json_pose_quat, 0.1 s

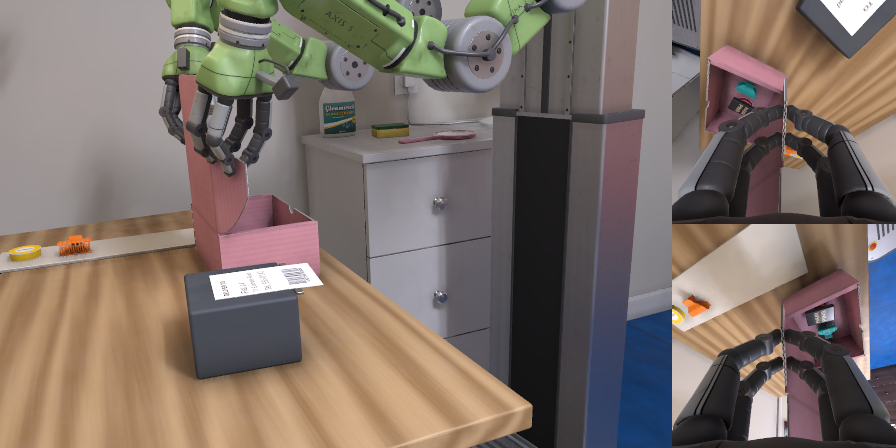R 579 -163 189, 20 28 -94, -82 58 0, 0, tips 18 -7 146, 18 7 146, -18 8 146, -18 -6 146. L 614 92 190, 12 -32 -94, 95 32 1, 0, tips 18 7 147, 18 -7 146, -18 -7 146, -18 6 146. Base. Camera 876 833 310, -47 -84 -27, -86 50 -5
{"right": {"position": [0.579, -0.163, 0.189], "rotation": [0.157, -0.454, 0.874, 0.079], "gripper": 0.000, "thumb": [0.018, -0.007, 0.146], "index": [0.018, 0.007, 0.146], "middle": [-0.018, 0.008, 0.146], "ring": [-0.018, -0.006, 0.146]}, "left": {"position": [0.614, 0.092, 0.190], "rotation": [0.144, 0.574, 0.800, -0.100], "gripper": 0.000, "thumb": [0.018, 0.007, 0.147], "index": [0.018, -0.007, 0.146], "middle": [-0.018, -0.007, 0.146], "ring": [-0.018, 0.006, 0.146]}, "base": [0.000, 0.000, 0.000]}

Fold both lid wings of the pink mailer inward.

{"right": {"position": [0.575, -0.159, 0.189], "rotation": [0.162, -0.380, 0.908, 0.066], "thumb": [0.018, 0.007, 0.140], "index": [0.018, -0.010, 0.137], "middle": [-0.018, -0.011, 0.137], "ring": [-0.018, 0.011, 0.136]}, "left": {"position": [0.609, 0.088, 0.190], "rotation": [0.156, 0.502, 0.846, -0.088], "thumb": [0.018, -0.007, 0.140], "index": [0.018, 0.011, 0.137], "middle": [-0.018, 0.011, 0.137], "ring": [-0.018, -0.011, 0.137]}}
